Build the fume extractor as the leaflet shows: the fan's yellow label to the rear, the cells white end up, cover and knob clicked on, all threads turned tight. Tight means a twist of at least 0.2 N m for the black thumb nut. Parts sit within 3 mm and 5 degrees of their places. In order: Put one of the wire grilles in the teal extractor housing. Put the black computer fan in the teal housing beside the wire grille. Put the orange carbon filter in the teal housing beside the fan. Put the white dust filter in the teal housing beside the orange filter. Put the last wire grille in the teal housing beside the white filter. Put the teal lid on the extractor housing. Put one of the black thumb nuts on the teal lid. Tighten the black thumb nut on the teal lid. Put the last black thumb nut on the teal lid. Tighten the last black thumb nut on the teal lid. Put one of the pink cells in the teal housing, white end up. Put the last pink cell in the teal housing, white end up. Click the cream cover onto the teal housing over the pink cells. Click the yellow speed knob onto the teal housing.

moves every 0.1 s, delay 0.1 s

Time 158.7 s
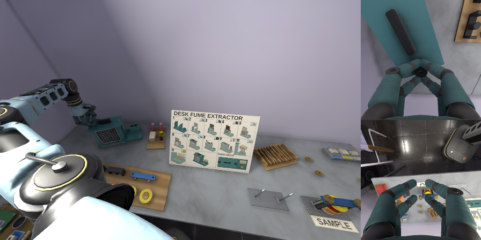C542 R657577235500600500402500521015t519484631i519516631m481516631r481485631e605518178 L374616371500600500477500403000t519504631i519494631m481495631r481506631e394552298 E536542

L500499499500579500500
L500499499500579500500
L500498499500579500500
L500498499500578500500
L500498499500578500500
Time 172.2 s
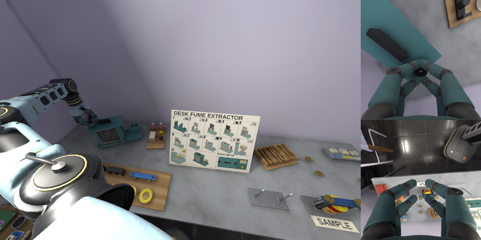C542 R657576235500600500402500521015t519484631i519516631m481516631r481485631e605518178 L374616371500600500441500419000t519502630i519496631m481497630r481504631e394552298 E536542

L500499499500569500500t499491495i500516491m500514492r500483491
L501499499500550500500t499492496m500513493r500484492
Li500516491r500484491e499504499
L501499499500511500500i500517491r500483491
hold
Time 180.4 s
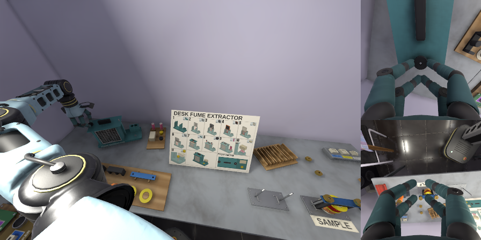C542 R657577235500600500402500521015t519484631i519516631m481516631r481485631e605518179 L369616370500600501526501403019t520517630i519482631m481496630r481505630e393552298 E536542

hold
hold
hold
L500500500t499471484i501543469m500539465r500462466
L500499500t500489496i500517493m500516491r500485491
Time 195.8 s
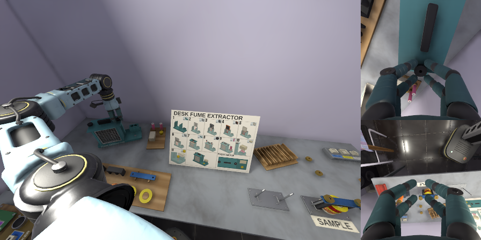C542 R657577234500600500402500521015t519484631i519516631m481516631r481485631e605518178 L409615382500600500447501585012t518514631i519486631m481486631r481514631e398554307 E536542

L500499499500422500500
L499499499500422500500
L499499499500421500500
L500499499500421500500
L500499499500421500500
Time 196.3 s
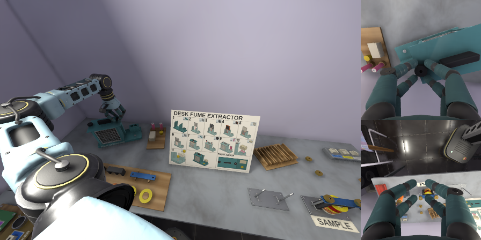C542 R657577234500600500402500521015t519484631i519516631m481516631r481485631e605518178 L409615382500600500400500491012t518514631i519486631m481486631r481514631e398553306 E536542

L500499499500422500500
L500500499500422500500e499503500
L499500499500422500500
L500499499500421500500
L500499499500421500500
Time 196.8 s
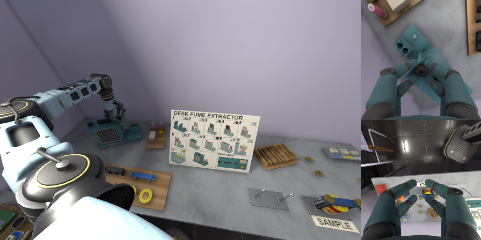C542 R657576234500600500402500521015t519484631i519516631m481516631r481485631e605518178 L409615382500600500463500407012t518514631i519486631m481486631r481514631e398553306 E536542

L500499499500421500500
L500499499500422500500
L500499499500422500500
L500499499500422501500
L500500499500422501500
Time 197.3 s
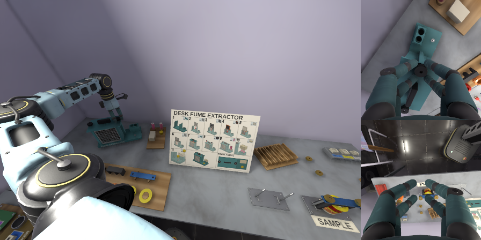C542 R657576234500600500402500521015t519484631i519516631m481516631r481485631e605518178 L409614382500600500567500426012t518514631i519486631m481486631r481514631e398553306 E536542

L499500498500421501500
L499500498501421500500
L500499499501421500500
L500499499501422500500t500495500i500505500m500505500r500495500
Re501500501 L500500499500422500500e500504501
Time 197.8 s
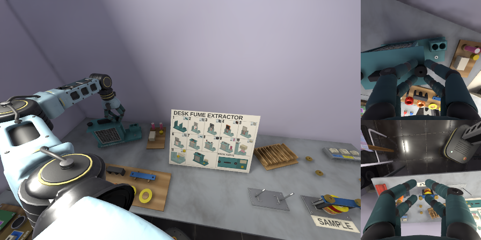C542 R657576234500600500402500521015t519484631i519516631m481516631r481485631e605518178 L409614382500600500596500527012t518514631i519486631m481486631r481514631e398552306 E536542

L500501499500435500500t500495500i500505500m500505500r500494500
L500500499500458500500t500495500i500505500m500505500r500494500
Lt500495500i500505500m500506500r500494500
Lt500499499i500501499m500502499r500499499
Lt500495497i500507496m500508496r500493496
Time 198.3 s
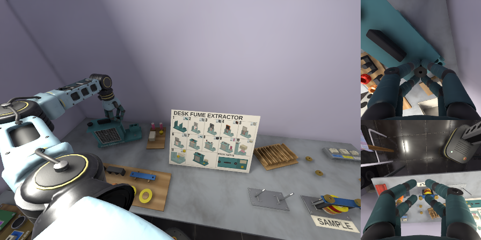C542 R657576234500600500402500521015t519484631i519516631m481516631r481485631e605518178 L409615382500600500548500588000t518507632i519492631m481491632r481507632e398553306 E536542

Lt500491495i500514492m500515492r500486492
Lt500488494i500518491m500519490r500482490
L500499499500502500500t500488494i500518491m500519490r500482490
L500499499500520500500i500517491r500483491
L500499499500544500500
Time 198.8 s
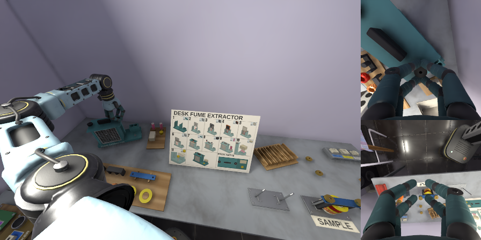C542 R657576234500600500402500521015t519484631i519516631m481516631r481485631e605518178 L409615382500600500548500588000t519506630i519494630m481494630r481505630e398553306 E536542

L500499499500564500500
L500499499500573500500
L500499499500577500500
L500499499500578500500
L500498499500579500500
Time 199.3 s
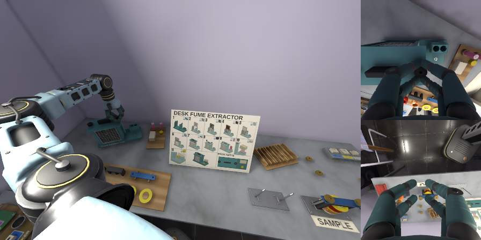C542 R657576234500600500402500521015t519484631i519516631m481516631r481485631e605518178 L409615382499600500599501516000t519505630i519494630m481494630r481505630e398553307 E536542

L500498499500578499500
L499499499500578499500
L500499499500578500500
L500498499500579500500
L500498499500579500500
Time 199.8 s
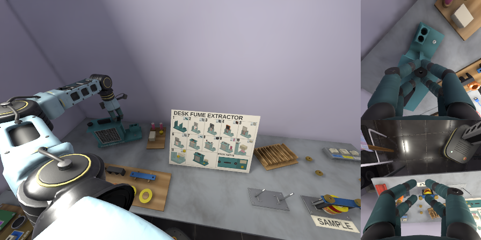C542 R657576234500600500402500521015t519484631i519516631m481516631r481485631e605518178 L409615382500600500559500419000t519505630i519494630m481494630r481505630e398553306 E536542

L500499499500579500500
L500499499500578500500
Re501500501 L500498499500578500500e500504501
L500498499500578500500
L500498499500579500500
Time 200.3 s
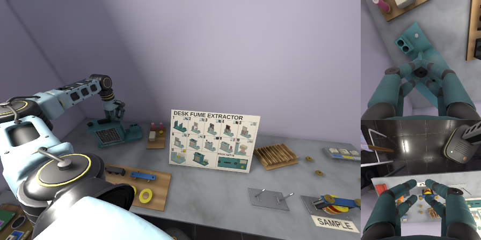C542 R657576234500600500402500521015t519484631i519516631m481516631r481485631e605518178 L409615382500600500454500411000t519506630i519494630m481494630r481505630e398553306 E536542

L500499499500579500500
L500499499500579500500
L500498499500579500500
L500498499500578500500
L500498499500578500500
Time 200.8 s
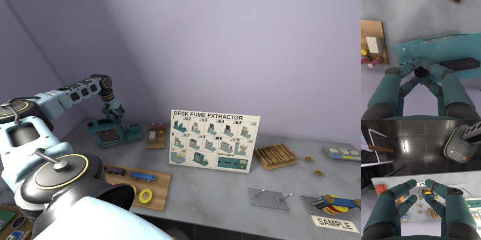C542 R657576234500600500402500521015t519484631i519516631m481516631r481485631e605518178 L409615382500600500400500502000t519505630i519494630m481494630r481505630e398553306 E536542

L500498499500578500500
L500498499500579500500
L500498499500579500500t500493496i500513493m500513493r500487493
L500498499501577500500t500501499i500503498m500503498r500498498
L500498499501559500500t500507501i500494500m500494500r500507500
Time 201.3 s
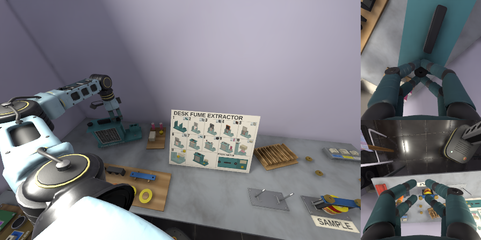C542 R657576234500600500402500521015t519484631i519516631m481516631r481485631e605518178 L409615382500600499457501590000t519506630i519494630m481494630r481505630e398553306 E536542

Lt499508502i500492501m500492501r500508501
L500499499500515500500t499507502i500492501r500508501
Li500494501m500495501r500505501
Lt500501500i500498500m500498500r500502500
hold
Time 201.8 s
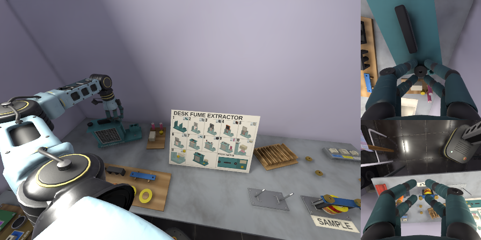C542 R657576234500600500402500521015t519484631i519516631m481516631r481485631e605518178 L409615382500600500497500600012t518514632i519486631m481487631r481514631e398553307 E536542

Li500501500
hold
L500499499500494500500
L500498499500473500500
L500498499500449500500
L500498499500432500500
L499499499500425500500
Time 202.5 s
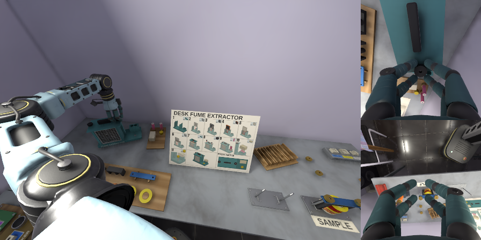C542 R657576234500600500402500521015t519484631i519516631m481516631r481485631e605518178 L409615382500600500473501596012t518514631i519486631m481486631r481514631e398553307 E536542

L499499498500423500500
L499499498500422500500
L500499499500422500500
L500499499500421500500
L500499499500421500500
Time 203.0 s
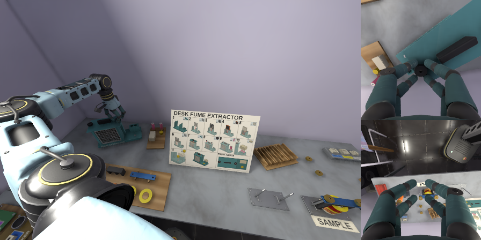C542 R657576234500600500402500521015t519484631i519516631m481516631r481485631e605518178 L409615382500600500402500522012t518514631i519486631m481486631r481514631e398552306 E536542

L500499499500421500500
L500499499500422500500
L500500499500422500500
L500500499500422500500
L500499499500421500500e499503501
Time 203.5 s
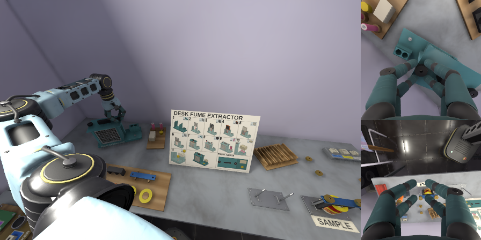C542 R657576234500600500402500521015t519484631i519516631m481516631r481485631e605518178 L409615382500600500437500422012t518514631i519486631m481486631r481514631e398552306 E536542

L500499499500421500500
L500499499500422500500
L499500498500422500500
L499499499501422500500
L500499499501421500500
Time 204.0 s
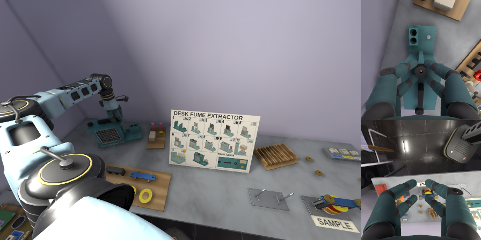C542 R657576234500600500402500521015t519484631i519516631m481516631r481485631e605518178 L409615382500600500541500409012t518514631i519486631m481486631r481514631e398552307 E536542

L500499499500421500500
L500499498500421500500
L500499499500422500500
L500499499500422500500
L500500499500422500500t500494500i500505500m500505500r500496500
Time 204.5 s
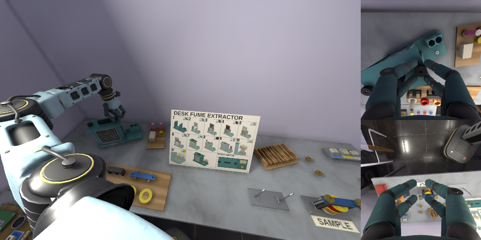C542 R657576234500600500402500521015t519484631i519516631m481516631r481485631e605518178 L409615382500600500600500497012t518514631i519486631m481486631r481514631e398552306 E536542

L500500499500422500500
L500501499500427501500t500494500i500505500m500505500r500496500
L499500499500448501500t500494500i500505500m500505500r500496500
L500500499t500497500i500505500m500501500r500496501
L500500498500489500500t500500499i500505500r500496501
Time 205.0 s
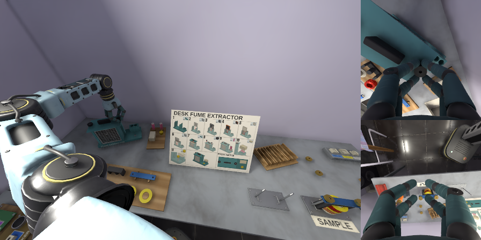C542 R657576234500600500402500521015t519484631i519516631m481516631r481485631e605518178 L409615382500600500555500584000t518507632i519491631m481490631r481510631e399552307 E536542

Lt500496498i500505498m500506498r500496498
Lt500491496i500511494m500513494r500490494
Lt500489495i500513493m500515493r500488493
L500499499
L500499499500516500500e499503500
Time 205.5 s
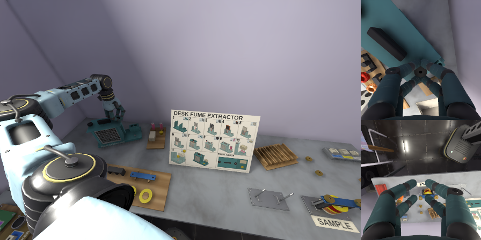C542 R657576234500600500402500521015t519484631i519516631m481516631r481485631e605518178 L409615382500600499547501589000t519506631i519494631m481494630r481506630e399552307 E536542

L500499499500539500500
L500499499500561500500
L500499499500572500500t500492497i500512494m500513494r500488494
L500499499500577500500t500491496i500514492m500515492r500486493
L500499499500578499500t500490495i500516491m500516491r500484492
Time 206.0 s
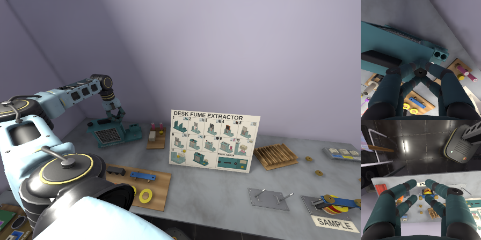C542 R657576234500600500402500521015t519484631i519516631m481516631r481485631e605518178 L409615382499600499586501551000t519503629i519496630m481495630r481506630e399552307 E536542

L500498499500578499500m500514492
L500498499500578499500t499490495
L500499499500579500500
L500499499500579500500
L500498499500579500500i500518490
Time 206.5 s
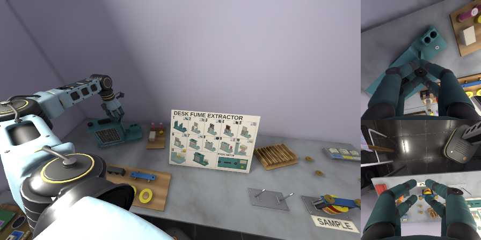C542 R657576234500600500402500521015t519484631i519516631m481516631r481485631e605518178 L409615382500600500590500456000t519502629i519495630m481498629r481504629e399552306 E536542

L500498499500578500500e499503500
L500498499500578500500
L500499499500578500500
L500499499500579500500
L500498499500579500500
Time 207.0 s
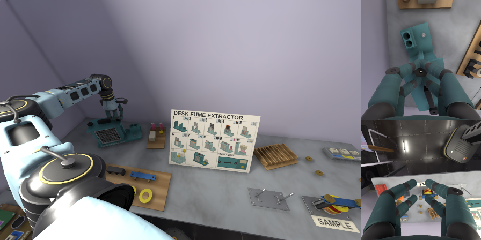C542 R657576234500600500402500521015t519484631i519516631m481516631r481485631e605518178 L409615382500600500490500400000t519501629i519495630m481498629r481505630e398552306 E536542

L500498499500579500500
L500498499500578500500
L500498499500578500500
L500498499500578500500
L500499499500579500500
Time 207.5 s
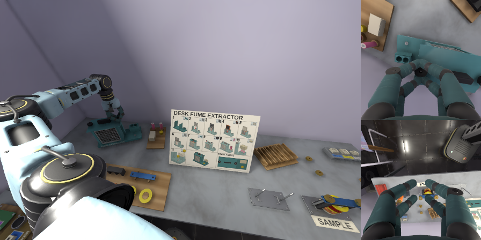C542 R657576234500600500402500521015t519484631i519516631m481516631r481485631e605518178 L409615382500600500407500464000t519501629i519495630m481498629r481505630e398552306 E536542

L500499499500579500500
L500498499500579500500
L500498499500578500500
L500498499500578500500t499493496i500515492m500510494r500487493
L500499499500578500500t499501499i500505496m500501498r500496497
